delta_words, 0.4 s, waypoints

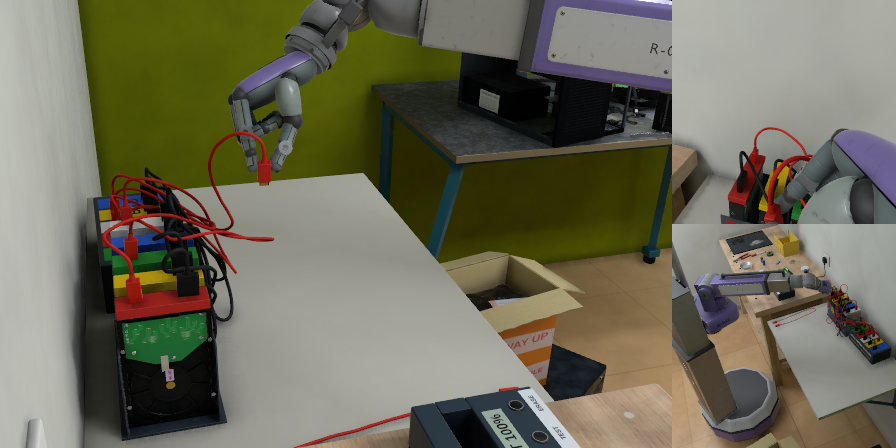R -74 321 839, 9 86 -50, -98 -1 -19, 0, tips 15 40 122, 16 64 122, 7 33 70, -8 29 64, -17 31 57. Base. Camera 604, 1 43 90, 100 -2 0

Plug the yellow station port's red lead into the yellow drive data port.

R left 70 near 60 tipnear 5 ccw 7 tipleft 5t503518492i503482495m500500499r500500499l500500501 B500500500
